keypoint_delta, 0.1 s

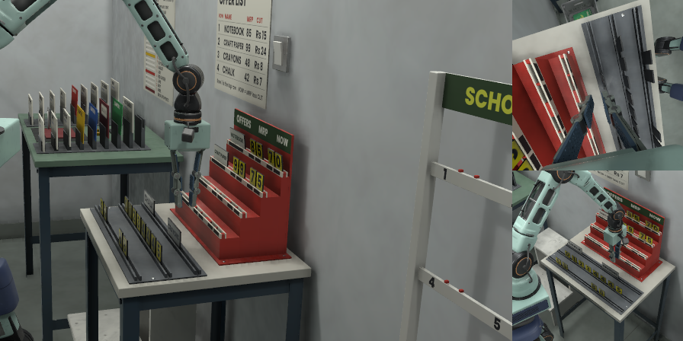R -143 462 1554, 0 100 0, -93 0 -37, 21. Base. Camera 572, 1 24 97, 100 -5 0

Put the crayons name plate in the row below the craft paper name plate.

R480526503499500499499500499
